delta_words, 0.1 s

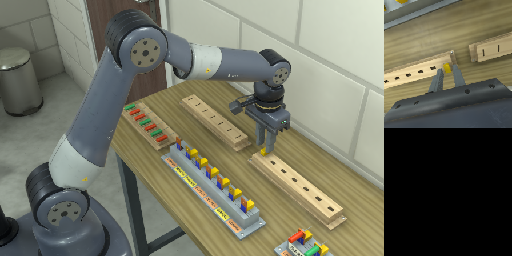R 152 762 878, 0 100 0, -57 0 82, 25. Base. Camera 827, -3 62 78, 100 4 0

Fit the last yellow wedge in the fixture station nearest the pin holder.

R right 4 down 9 tipaway 0 B500500500
